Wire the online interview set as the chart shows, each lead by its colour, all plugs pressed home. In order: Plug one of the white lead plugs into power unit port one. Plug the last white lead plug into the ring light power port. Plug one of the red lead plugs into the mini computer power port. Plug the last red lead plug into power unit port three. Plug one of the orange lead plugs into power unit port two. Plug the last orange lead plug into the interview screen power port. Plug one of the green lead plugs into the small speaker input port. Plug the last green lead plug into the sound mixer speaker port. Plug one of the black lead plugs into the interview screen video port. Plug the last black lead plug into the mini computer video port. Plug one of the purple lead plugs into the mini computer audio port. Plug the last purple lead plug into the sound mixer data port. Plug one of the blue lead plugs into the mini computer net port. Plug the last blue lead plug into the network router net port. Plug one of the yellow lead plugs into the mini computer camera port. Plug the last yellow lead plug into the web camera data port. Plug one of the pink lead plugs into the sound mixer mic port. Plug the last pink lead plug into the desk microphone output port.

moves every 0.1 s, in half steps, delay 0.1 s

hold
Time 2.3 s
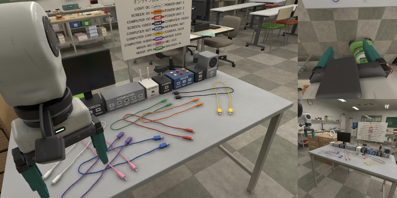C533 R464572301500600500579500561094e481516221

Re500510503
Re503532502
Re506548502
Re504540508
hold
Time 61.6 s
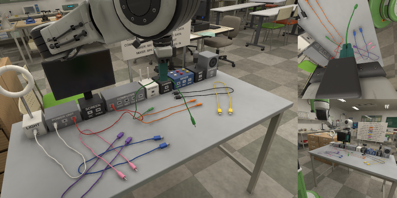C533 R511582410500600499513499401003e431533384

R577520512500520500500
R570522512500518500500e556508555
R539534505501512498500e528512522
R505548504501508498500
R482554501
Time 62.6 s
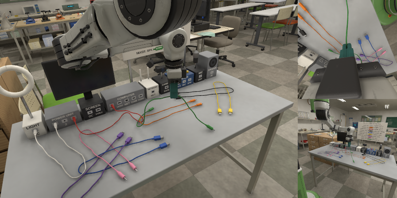C533 R518604413500600500497500400003e439542389

R450558499
R452558500
R450558501e477504461
R449558500
R449558500
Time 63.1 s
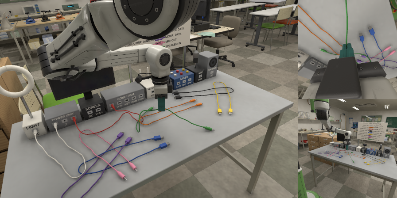C533 R505620413500600500497500400003e432545378

R452558500
R450558501
R452556500
R452554500
R454552500
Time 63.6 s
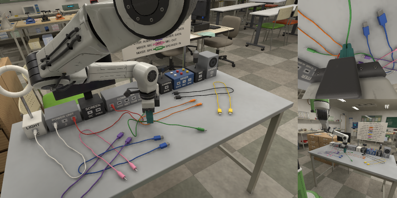C533 R491636413500600500497500400003e429548368

R464540500
R477526500500500500517
R490512500
hold
hold
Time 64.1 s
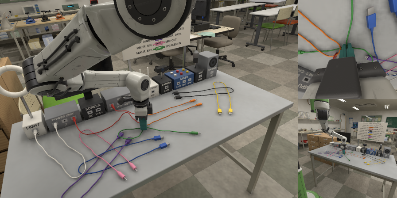C533 R485643413500600500497500400010e428550364

hold
hold
R502498501
R502486501
R502468501500498500510
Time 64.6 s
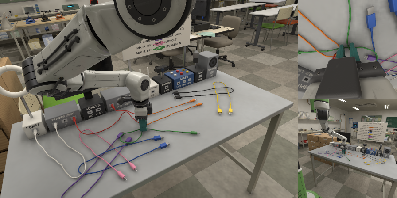C533 R485643413500600500497500400020e428550363

R505446504500494500500
R509430507500488500500
R514424511500482500500
R516426512500478500500
R514444511500482500500
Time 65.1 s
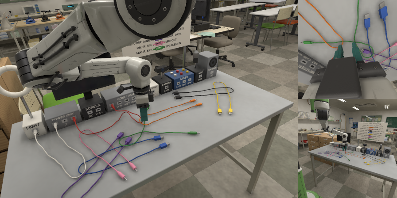C533 R487627415500600500508500400030e425545364

R511464506499488502500e500486516
R505482504e500490513
Re499496504
hold
hold
R517502508501498498496
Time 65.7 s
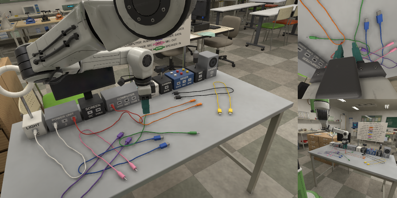C533 R489620416500600500515500401030e425542367

R535504520501496496500
R561508536502492494500
R582510547501488493500
R599512555502486491500e564536571
R607514562502486491500e571534572
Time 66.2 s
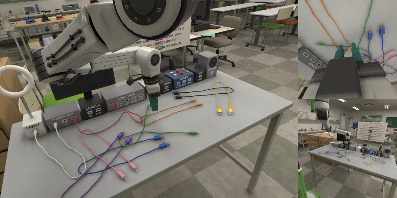C533 R500622423504600500521499402026e432548375

R611514563505486491500e579534568
R611512563505486491500e581530562
R610512564505486491500e584526559
R610514564506484489500e587522554
R607518562506484489500e588520547
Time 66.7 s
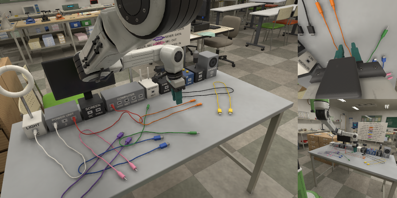C533 R529625440511599503533499406026e453556393

R599520558505486491500e586516540
R580522548505490494500e572512532
R558520536505492494500e554508519
R535514523504494495500
R520508513
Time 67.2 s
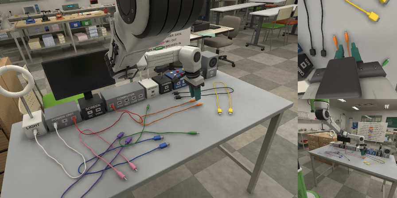C533 R552631453518598508543499410026e474559403

hold
R502500501
R500500500
hold
hold
hold
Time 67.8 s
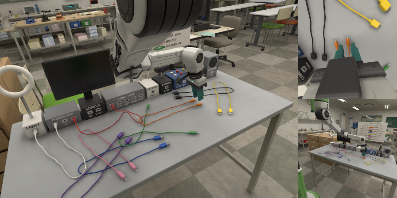C533 R555632454519598509544500410026e476560404

R498514499500504500495
R498528496500508500500
R498538496500510500500
R500540497501508498500
R500536497500506500500
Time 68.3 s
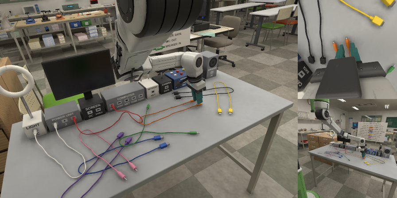C533 R554638454519598508539500408021e477562403

R501528498
R501516498
hold
hold
R499498502501500498479
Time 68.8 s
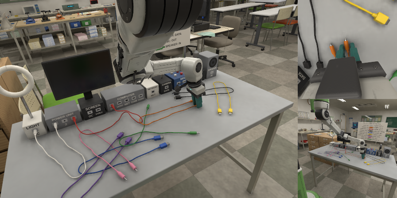C533 R555643454519598507538499407021e479564401

hold
R500500500500500500500
hold
hold
hold
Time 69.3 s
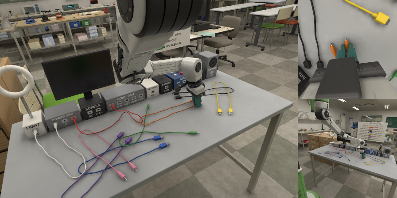C533 R554643454520598508538500407012e479564401

hold
hold
R500480500
R498458499500498500500
R491432495500494500500e470474509
R483414489500488500500e458468508
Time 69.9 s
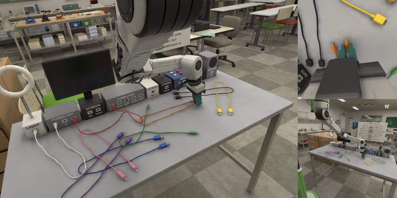C533 R554639454520598508538500408012e478563402

R471396485500482500500e446466503
R462386480500476500500e443464498
R457380476497472500500e444462497
R456378475497472500500e448460497
R450382473499472502500e448460495
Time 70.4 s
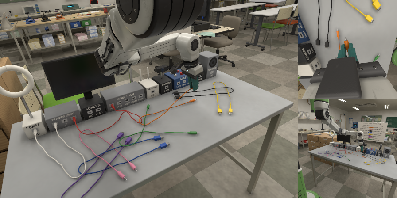C533 R547612450518598512554500416012e464554402

R441388468500470500500e444462487
R426402462498468499500e440468473
R414416454497466500500e431476458
R402434450499466502500e425482443
R394450444499466502500e422488428
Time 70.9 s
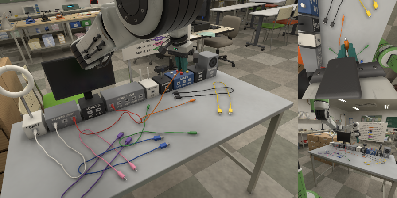C533 R529585440515598516575500434012e448545396

R388468442500466500500
R385480439500468500500e418484397
R385492439497470500500e419472387
R382500440497470500500e431480374
R382508442498470499500e447500361
